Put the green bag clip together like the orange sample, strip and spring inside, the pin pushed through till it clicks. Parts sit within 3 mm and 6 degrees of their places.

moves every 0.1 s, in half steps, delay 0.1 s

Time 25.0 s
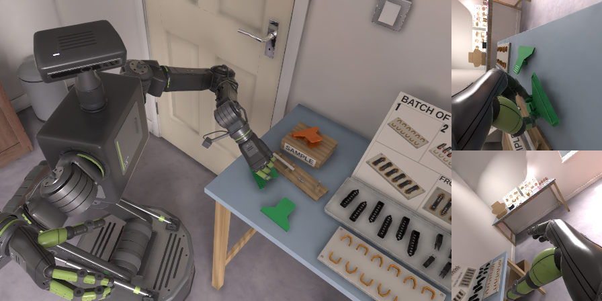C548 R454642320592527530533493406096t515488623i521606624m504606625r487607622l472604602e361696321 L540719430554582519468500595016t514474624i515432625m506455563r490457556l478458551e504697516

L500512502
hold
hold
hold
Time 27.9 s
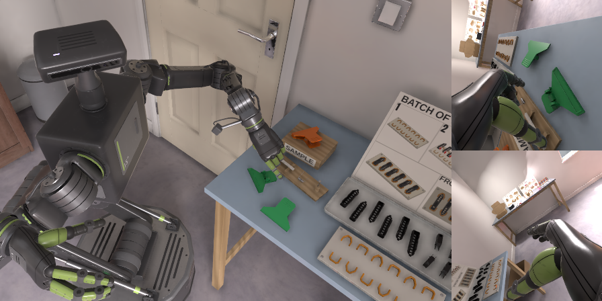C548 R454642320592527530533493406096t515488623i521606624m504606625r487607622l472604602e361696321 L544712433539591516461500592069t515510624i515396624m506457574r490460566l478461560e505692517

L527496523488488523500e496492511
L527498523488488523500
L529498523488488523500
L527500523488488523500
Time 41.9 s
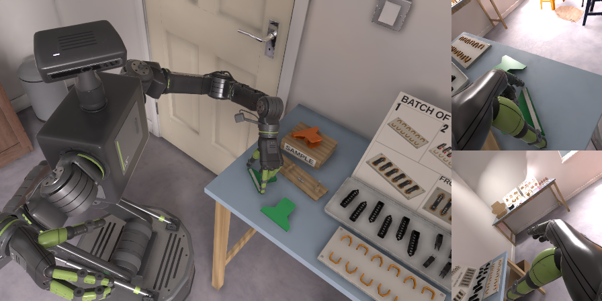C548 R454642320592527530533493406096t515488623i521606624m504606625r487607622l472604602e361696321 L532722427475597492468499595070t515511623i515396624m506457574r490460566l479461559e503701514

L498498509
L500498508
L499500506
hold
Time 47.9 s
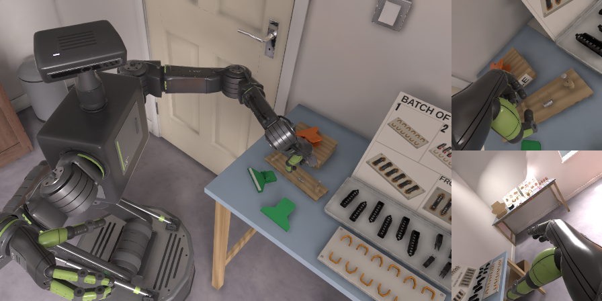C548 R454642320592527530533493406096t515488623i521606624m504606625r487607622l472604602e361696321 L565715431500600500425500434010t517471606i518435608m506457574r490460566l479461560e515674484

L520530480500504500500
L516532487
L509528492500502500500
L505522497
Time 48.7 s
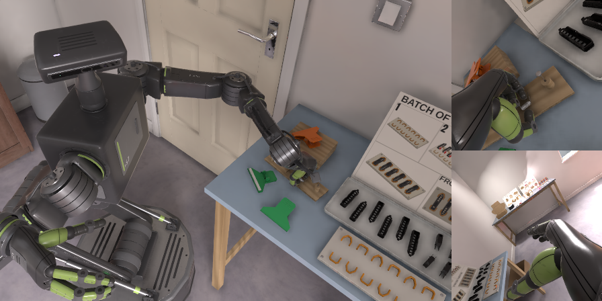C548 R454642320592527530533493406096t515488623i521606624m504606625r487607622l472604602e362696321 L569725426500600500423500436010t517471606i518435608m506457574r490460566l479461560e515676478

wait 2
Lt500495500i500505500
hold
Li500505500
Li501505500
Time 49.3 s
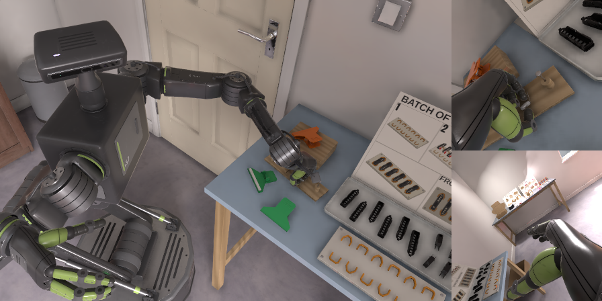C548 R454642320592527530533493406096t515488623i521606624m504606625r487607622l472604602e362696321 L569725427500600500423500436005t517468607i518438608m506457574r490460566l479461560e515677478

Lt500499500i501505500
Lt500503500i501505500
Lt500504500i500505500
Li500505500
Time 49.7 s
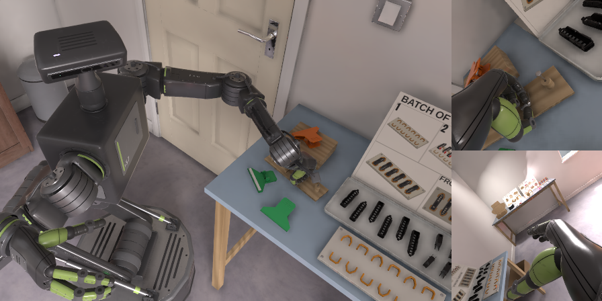C548 R454642320592527530533493406096t515488623i521606624m504606625r487607622l472604602e362696321 L569725427500600500423500436001t517466607i519444608m506457574r490460566l479461560e515677478

Lt500497499i500501499m500500499r500500499l500500499
Lt500495500i500502499m499500500
hold
Lt500500499i500503499
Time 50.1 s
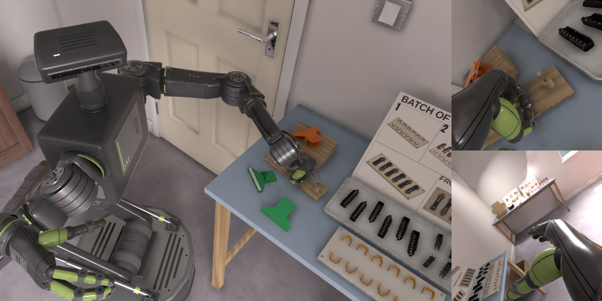C548 R454642320592527530533493406096t515488623i521606624m504606625r487607622l472604602e362696321 L569725427500600500423500436000t517467606i519447608m506457574r490460566l479461559e515677478

Lt501498498i501505498m500500497r500500498l500500498
Li501505497r500500497
Lt501497499m501500497l501500497
Li501505497m500500497r500500497
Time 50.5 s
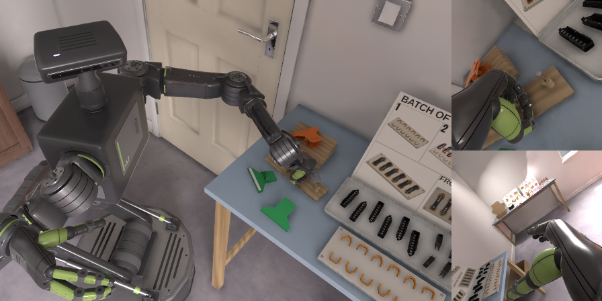C548 R454642320592527530533493406096t515488623i521606624m504606625r487607622l472604602e362696321 L569725427500600500423500436000t518466606i519448608m506457572r490460564l478461558e515676478

Lm500500497r500500497l501499498
Lt499497498m500500497l500500498
Lm500500497r500500497l500500498
L498492502
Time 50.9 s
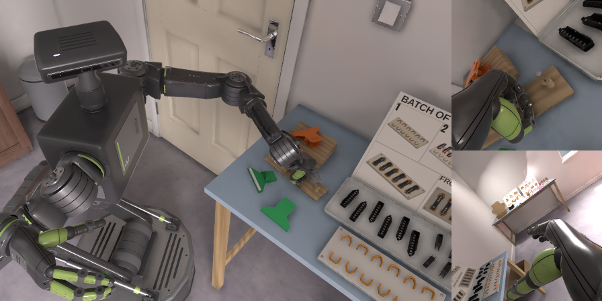C548 R454642320592527530533493406096t515488623i521606624m504606625r487607622l472604602e362696321 L569725427500600500423500436000t518466606i519448608m506457569r490460561l479460555e515677478

L498478502m500500497r500499498l500499498
L491464504500504500500
L477452507500510500500
L456458515498518500500t500498499m500499499r499499499l500499499e499472547
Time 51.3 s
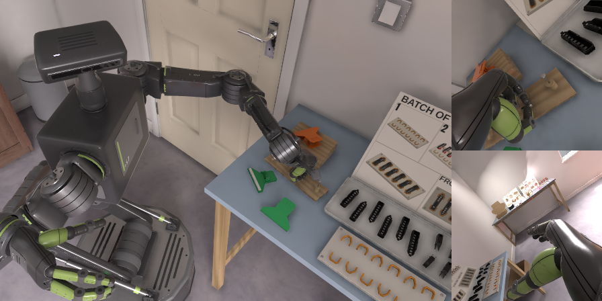C548 R454642320592527530533493406096t515488623i521606624m504606625r487607622l472604602e362696321 L568721427500600501423500437000t518465606i519447608m506456565r490459558l478459553e515675479

L429480522498528500500e496468570
L412500528500534502500e493482575
L410506528500534502500e489492569
L423506524500530502500e489498557
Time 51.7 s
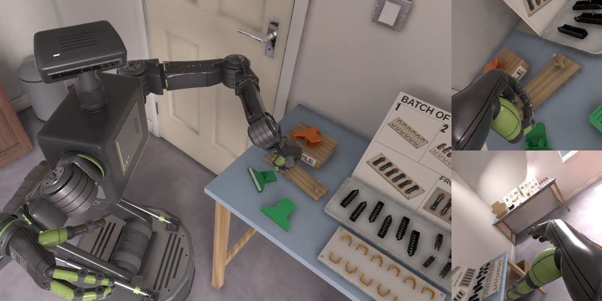C548 R454642320592527530533493406096t515488623i521606624m504606625r487607622l472604602e362695321 L553716431500600500412500453000t518465606i519447608m506456564r490458557l478458552e514669493

L440504518500522502500
L464502511500514502500
L485502505
L498500502500502502500
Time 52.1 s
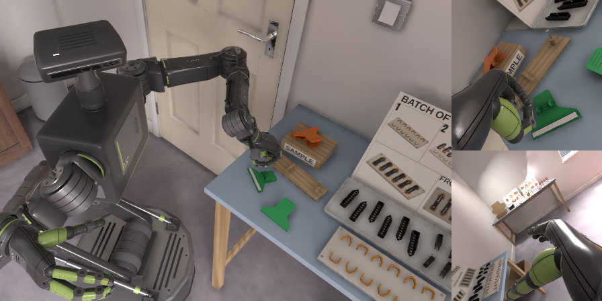C548 R454642320592527530533493406096t515488623i521606624m504606625r487607622l472604602e361696321 L539716435500600500405500469000t518465606i519447608m506456564r490458557l478458552e513669503

hold
hold
hold
L511512484
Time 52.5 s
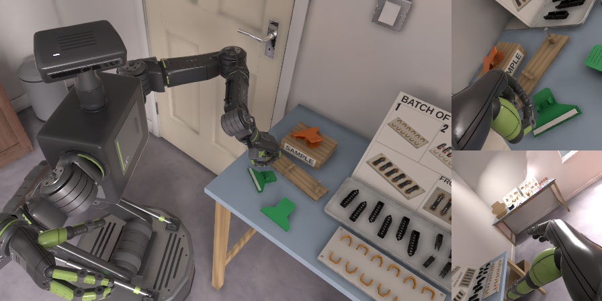C548 R454642320592527530532493406096t515488623i521606624m504606625r487607622l472604602e361696321 L539717435500600500405500470000t518465606i519447608m506456564r490458557l478458552e512669503

L518524468
L514530477
L507528493498500498500
L500522502
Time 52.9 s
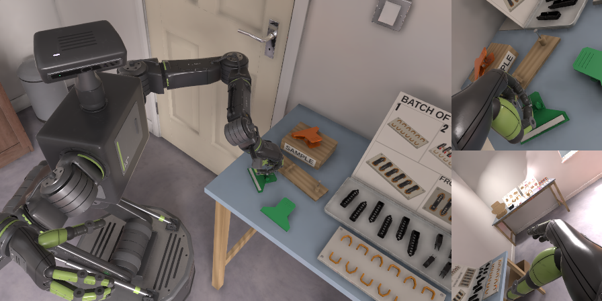C548 R454642320592527530532494406096t515488623i521606624m504606625r487607622l472604602e361696321 L542722430500600500405500470000t518465606i519447608m506456564r490458557l478458552e514672498

L501516504
hold
hold
hold
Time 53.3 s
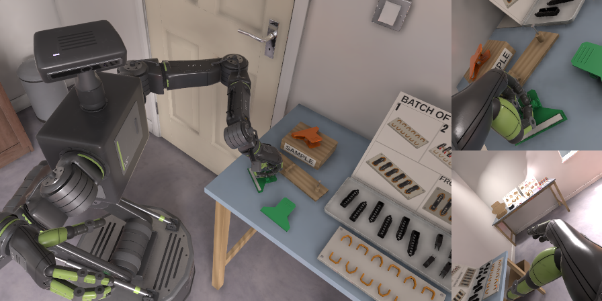C548 R454642320592527530533493406096t515488623i521606624m504606625r487607622l472604602e362696321 L542725430500600499405500470000t518465606i519447608m506456564r490458557l478458552e514674499

hold
Lt500499499i501503498
L500500502t501500500i500501500
Lt500502500i500498500
Lt500505501i499495500
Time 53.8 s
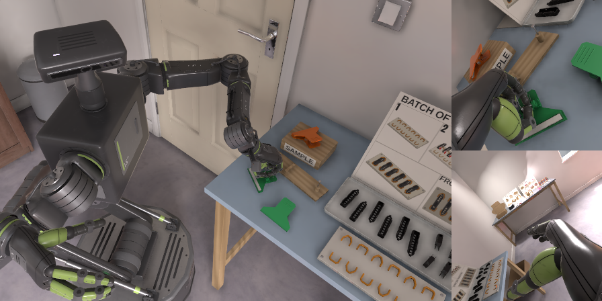C548 R454642320592527530533493406096t515488623i521606624m504606625r487607622l472604602e361696321 L542725430500600499405500470000t518466606i519447609m506456564r490458557l478458552e514674499

Lt499507501i498489499m500500502r500500502l500500502
Lt500502500i499492500m500501506r501502503l500502504
Lt499498499m500500506r500501506l500501503
Lt500497499i500499500m500500506l501502504
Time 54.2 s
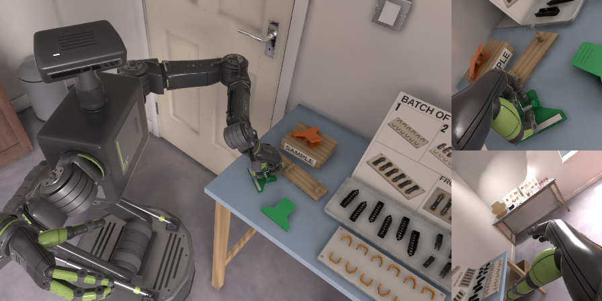C548 R454642320592527530533493406096t515488623i521606624m504606625r487607622l472604602e361696321 L542725430500600499405500470009t518471607i518438608m506456568r490460560l478460555e514674499

Lm500500505r500500504l501501504
Lm500500502
Lm500500502r500500502
hold
Lr500500501
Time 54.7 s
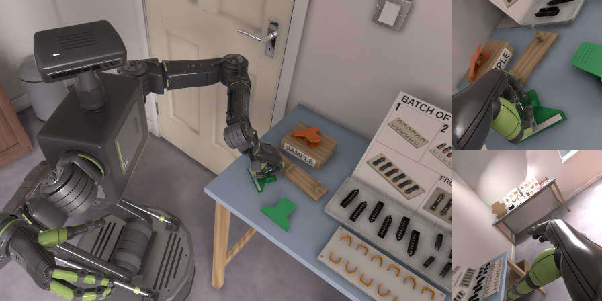C548 R454642320592527530533493406096t515488623i521606624m504606625r487607622l472604602e361696321 L542725430500600499405500470007t518468606i518437608m506456573r490460565l479461559e514674499

L500486502
L500464502
L500446500
L500438502e498456498
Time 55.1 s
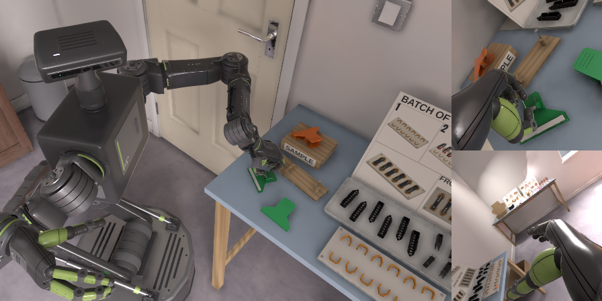C548 R454642320592527530533493406096t515488623i521606624m504606625r487607622l472604602e361696321 L542719430500600499405500470007t518468606i518437608m506456574r490460566l479461559e514672499

L502440502e495442497
L502452502e495450495
L500468500
hold
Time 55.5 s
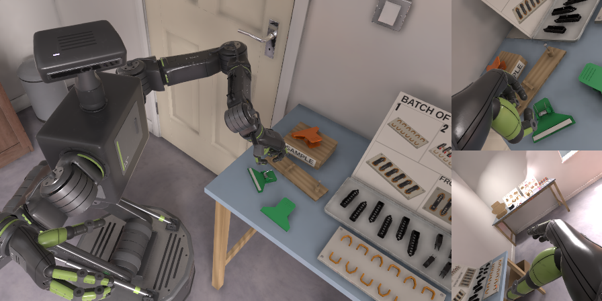C548 R454642320592527530533493406096t515488623i521606624m504606625r487607622l472604602e362696321 L542708430500600499405500470007t518468606i518437608m506456574r490460566l479461559e513662499

hold
L502500502
hold
Lt500501502i500499502
Lt500506508i498491510
Lt501522517i497475517
Lt500535516i498465514
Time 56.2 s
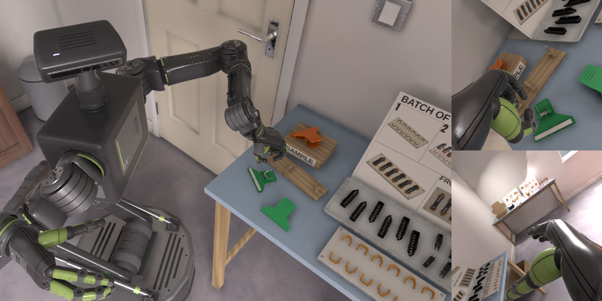C548 R454642320592527530533493406096t515488623i521606624m504606625r487607622l472604602e361696321 L542707430500600499405500470009t518470609i517435612m506456574r490460566l479461559e513661498

Lt498535508i499470505
Lt498524501
Lt497511498i500493498
hold
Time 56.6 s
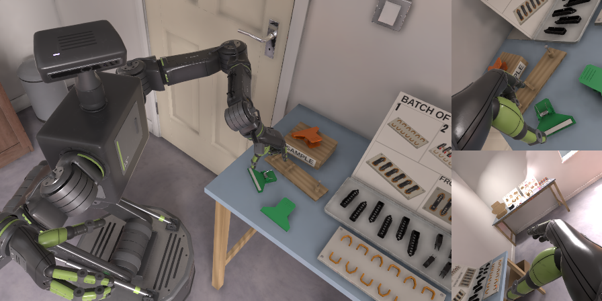C548 R454642320592527530533493406096t515488623i521606624m504606625r487607622l472604602e361696321 L542707430500600499405500470065t517508624i515400625m506456574r490460566l479461559e513661498

Lt499501500
L505500497498508500500t500489501i500512501
L515502485494522499500t500484501i500512501
L520504478489530498500t500485501i500513501
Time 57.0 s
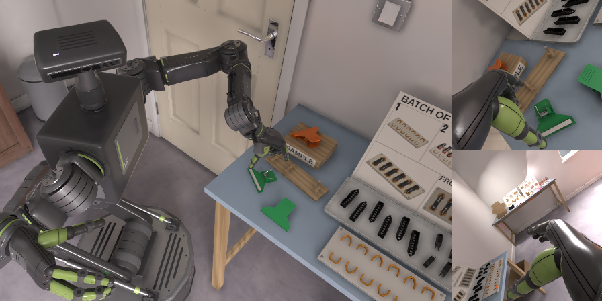C548 R454642320592527530533493406096t515488623i521606624m504606625r487607622l472604602e361696321 L542707429500600499404500472068t515510623i515398625m506456574r490460566l479461559e513661499

L522504477489534498500t500488500i500511500
L522504477489536498500t500496500i500505500
L524504477487536498500t500492500i500509500m500500497r500500498l500500498
L524504477488534500500t500498500i501500500m500500501r500500501l500500501
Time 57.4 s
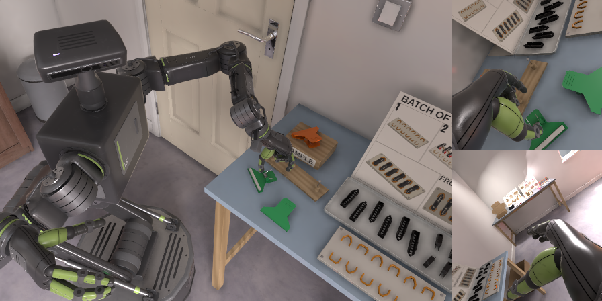C548 R454642320592527530533493406096t515488623i521606624m504606625r487607622l472604602e361696321 L546708424500600492400500497042t515493624i515414626m506456574r490460566l479461559e512665503

L524504475488534502500t500494500i500505500m500500499r500500499l500500499
L522506475488534502500t500499500i500499500m500500502r500500501l500500501e498516511
L522506475488534502500t500501500e499516506
L524504475488534502500t500502500i500499500e500518502
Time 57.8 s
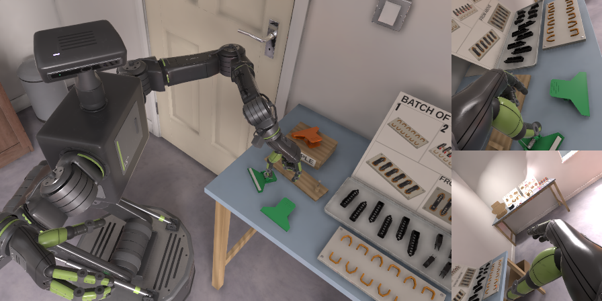C548 R454642320592527530533493406096t515488623i521606624m504606625r487607622l472604602e361696321 L551709417495599484403500524036t515488624i515418626m506456573r490460565l478461559e512669505

L524504475489534504500t500501500e501516496
L524506475489536506500
L524504475489536506500
L524504475489534506500
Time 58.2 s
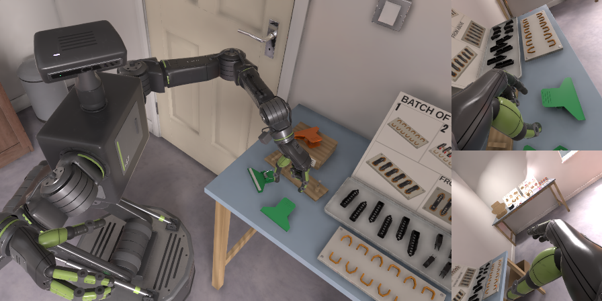C548 R454642320592527530532493406096t515488623i521606624m504606625r487607622l472604602e362696321 L556711411487597478413499549038t515490624i515417626m506456574r490460566l478461559e512672504

L522508475491534506500
L517504482493526504500
L509500492496512501500
hold
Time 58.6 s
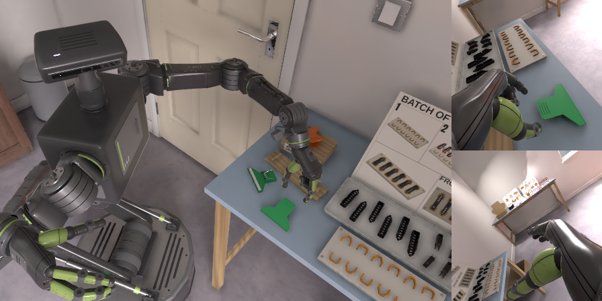C548 R454642320592527530532493406096t515488623i521606624m504606625r487607622l472604602e362696321 L560711406477594476427500568038t515490624i515417626m506456574r490460566l478461559e514677497

hold
L499500504500500500500
L491504496
L476510480
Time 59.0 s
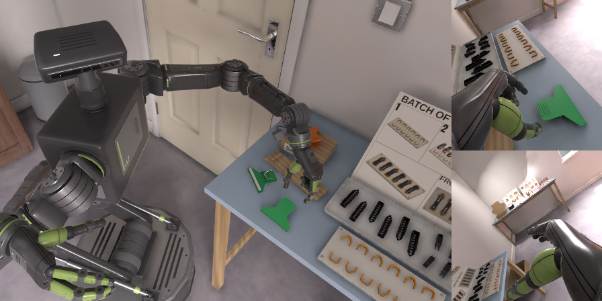C548 R454642320592527530533493406096t515488623i521606624m504606625r487607622l472604602e362696321 L560711406477594476428500569038t515490624i515417626m506456574r490460566l478461559e514678497

L468518472
L468526472498502500500
L473528479
L483526487
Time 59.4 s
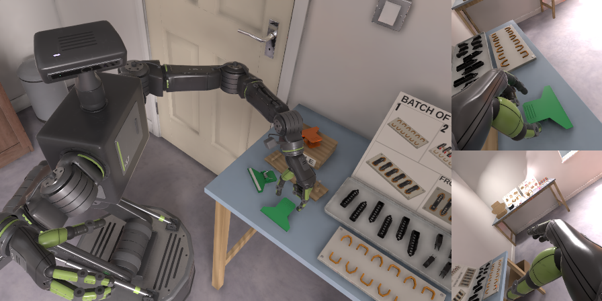C548 R454642320592527530533493406096t515488623i521606624m504606625r487607622l472604602e362696321 L554715400476594476428500570038t515490624i515417626m506456574r490460566l478461559e514679496

L491522494e501502496
L495518497
L500510500
hold
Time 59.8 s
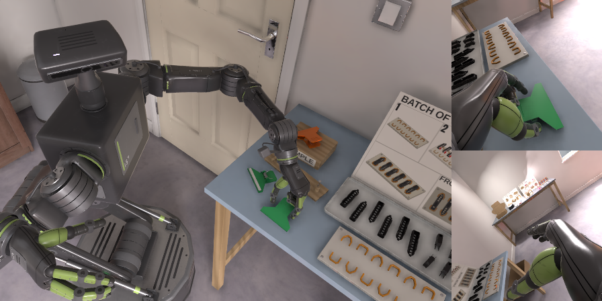C548 R454642320592527530533493406096t515488623i521606624m504606625r487607622l472604602e361696321 L551721398476594475428500570038t515490624i515417626m506456574r490460566l478461559e514681495

hold
hold
Lt500488500i500512500
hold
Lt500489500i500512500
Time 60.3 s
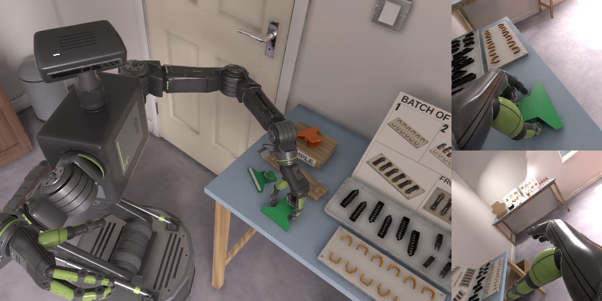C548 R454642320592527530533493406096t515488623i521606624m504606625r487607622l472604602e361696321 L551721398476594475428500570036t515488624i515419626m506456574r490460566l478461559e514681495

Lt500502500i500502500
Lt501496499i501508498m500500499
Lt501489498i502514497m500500497r500500497l501500498
Lt501482496i502517496
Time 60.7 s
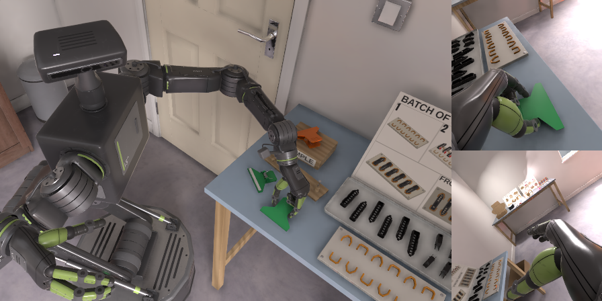C548 R454642320592527530533493406096t515488623i521606624m504606625r487607622l472604602e361696321 L551721398476594475428500570026t515483625i515427626m506456574r490460566l478461559e514681495

Lm500500497r500500497l501499497
Lt501481496i502517496m500500497r500500497l501499497
Lm500500497r500500497
Lm500500497r500500497l500500498
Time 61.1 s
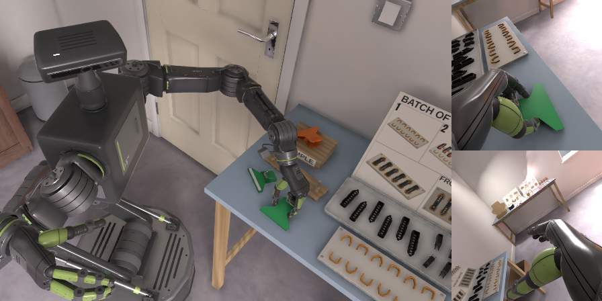C548 R454642320592527530533493406096t515488623i521606624m504606625r487607622l472604602e361696321 L551721398476594475428500570024t515481624i515428625m507456571r490460563l479460557e514681495

Lm500500497r500500497l500500498
hold
L501484504m500500497r500499498l500499498
L502456510500502500500
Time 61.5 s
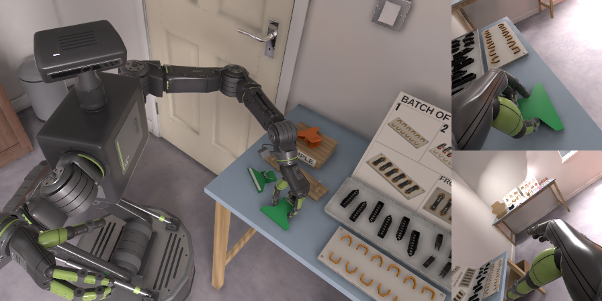C548 R454642320592527530533493406096t515488623i521606624m504606625r487607622l472604602e361696321 L551721398476594475428500570024t515481624i516428625m507456567r490460559l479460553e514681495

L504446532500512500500m500500497r500499498l500499498
L511458563500524500500
L515476587500532502500
L515490595500536502500m500499499r499498499l500499499
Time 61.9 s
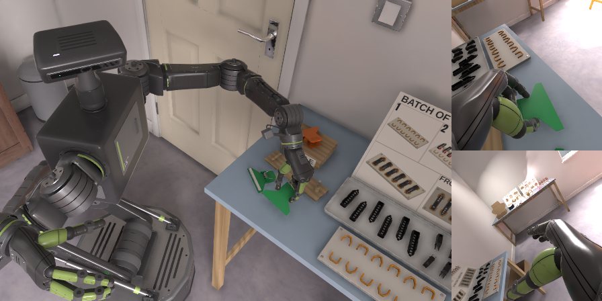C548 R454642320592527530533493406096t515488623i521606624m504606625r487607622l472604602e361696321 L553711408474594479437500578024t515481624i516428625m507456563r490459557l478459551e513679499

L515498593500536500500
L514500589500536500500
L511500577500532502500e495496515
L510498561500524502500
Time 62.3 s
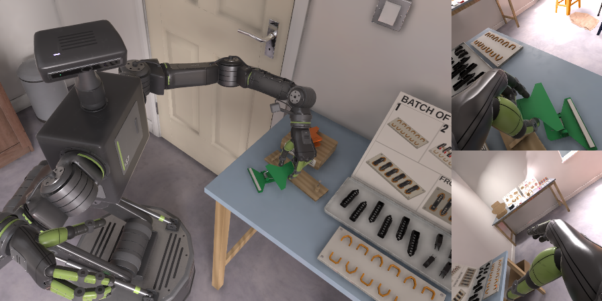C548 R454642320592527530533493406096t515488623i521606624m504606625r487607622l472604602e361696321 L555711426469594486458500591025t515481624i516428625m507455563r490457556l478458551e511681507

L508498539500514500500
L503500516500506500500
hold
hold
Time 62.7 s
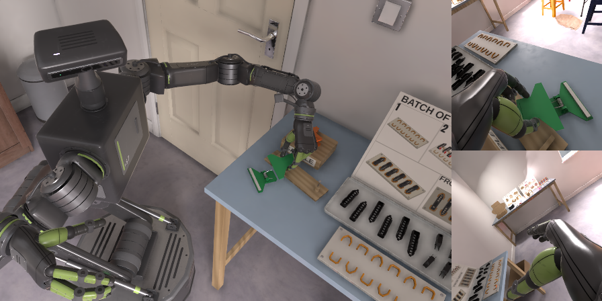C548 R454642320592527530533493406096t515488623i521606624m504606625r487607622l472604602e361696321 L556711435467594489469500595025t515481624i516428625m507455563r490457556l478458551e510680509

L475502495494500501500
L449504490488500500500
L441508491484498501500
L445510491484498501500
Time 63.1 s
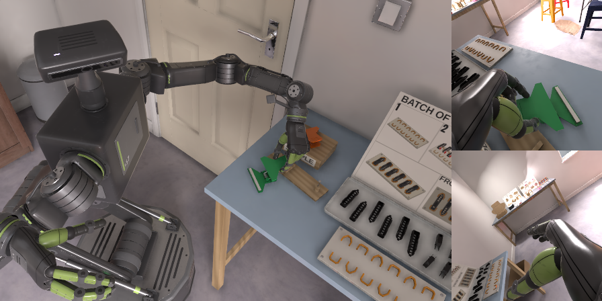C548 R454642320592527530533493406096t515488623i521606624m504606625r487607622l472604602e361696321 L549711433467593484469506595025t515481624i516428625m507455563r490457556l478458551e508683513

L458516492488500502500
L475516495492500502500t502482496i501517496
L489514498
L498512500
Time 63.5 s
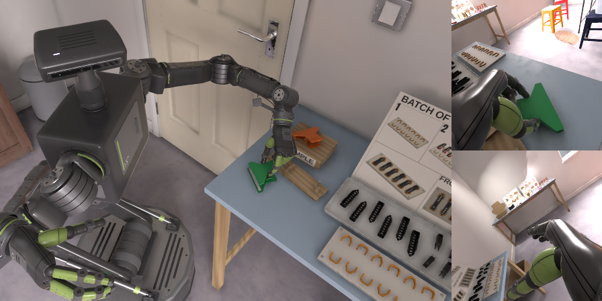C548 R454642320592527530533493406096t515488623i521606624m504606625r487607622l472604602e361696321 L541715431467591477468513594025t515481624i515428625m507455563r490457556l478458551e504688520

L502510500
L502508500
L502504500
L502500498
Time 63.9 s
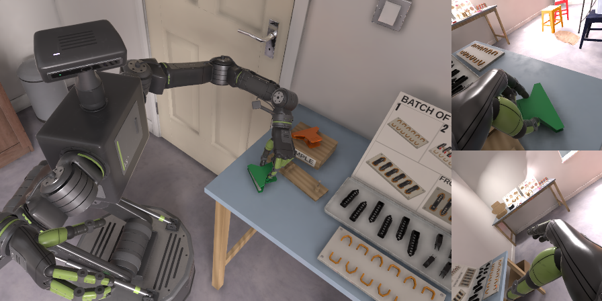C548 R454642320592527530533493406096t515488623i521606624m504606625r487607622l472604602e361696321 L541717431466591476468513594025t516481624i514428625m507455563r490457556l478458551e504690520

L501498496
L503500495
L504502497
L502502500
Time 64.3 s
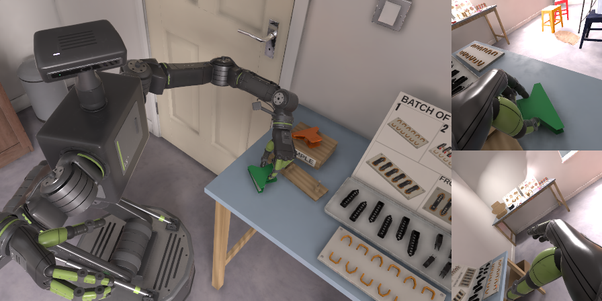C548 R454642320592527530533493406096t515488623i521606624m504606625r487607622l472604602e361696321 L541717429466591477469513594025t516481624i514428625m507455563r490457556l478458551e504690519

L502504500
L502504498t501483497i503517496
L502506498507500503500
L503508495515500505500
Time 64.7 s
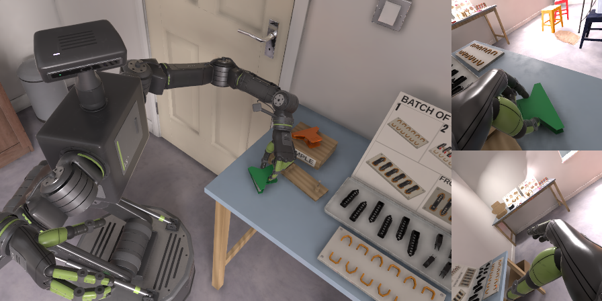C548 R454642320592527530533493406096t515488623i521606624m504606625r487607622l472604602e361696321 L541718429466591477468512594025t516481624i515428625m507455563r490457556l478458551e504690518

L503506495517500505500
L502506498515500505500
L502502500
L502500500502500500500
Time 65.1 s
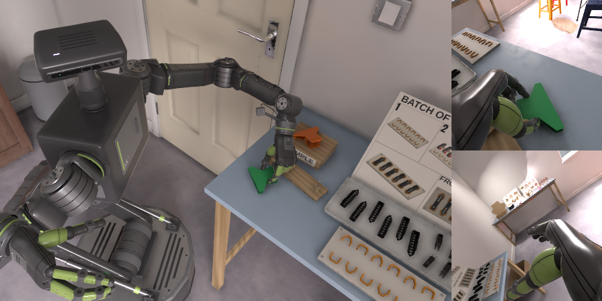C548 R454642320592527530532493406096t515488623i521606624m504606625r487607622l472604602e361696321 L541720428462592488468500595025t515481624i515428625m507455563r490457556l478458551e507688514

L500500502
L500500502
Lt500487498i501513498
Lt500495499i500504499
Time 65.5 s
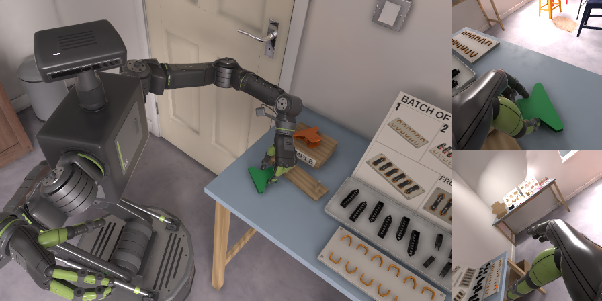C548 R454642320592527530533493406096t515488623i521606624m504606625r487607622l472604602e361696321 L542720428463592488468500595025t515481624i515428625m507455563r490457556l478458551e507687514

Lt500501500i500499500
Lt500503500i500497500
Lt500505500i500495500
Lt500506500i500493500m500501505r500500503l500502503
Lt500503500i500495500m500501506r500501504l500501503
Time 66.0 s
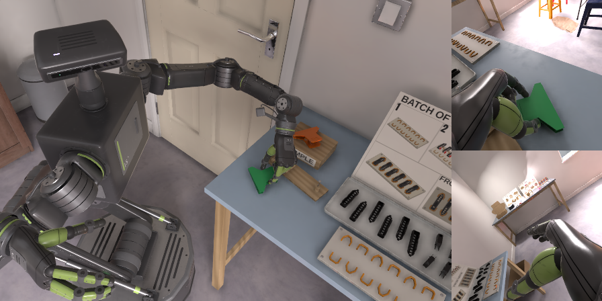C548 R454642320592527530533493406096t515488623i521606624m504606625r487607622l472604602e361696321 L542720428463592488468500595029t515484624i515424625m507455563r490457556l478458551e507687514

Lm500500506r500502507l501502506
Lt500499500m500500506r500501504l501501503
Lm500500505r500500504l501502504
Lm500501504r500500502l501501503
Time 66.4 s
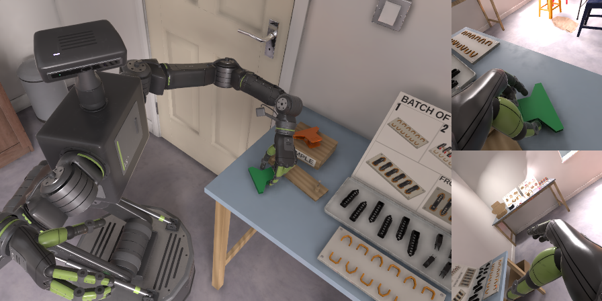C548 R454642320592527530533493406096t515488623i521606624m504606625r487607622l472604602e361696321 L542720428463592488468500595035t515487624i515420625m507456570r490459562l478460556e507687514

Lr500500502
Lm500500501r500500502l500500502
L500496502e502488502
L500476502r500501501e502482502
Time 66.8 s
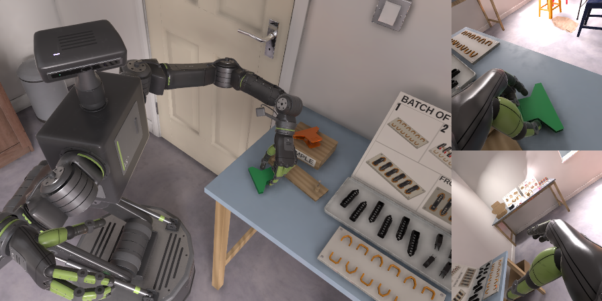C548 R454642320592527530533493406096t515488623i521606624m504606625r487607622l472604602e361696321 L542720428463592488468500595034t515487624i515420625m507457574r490459565l479461559e507687514

L500452500r500501501e505476497
L500440500
L500438502
L500444502
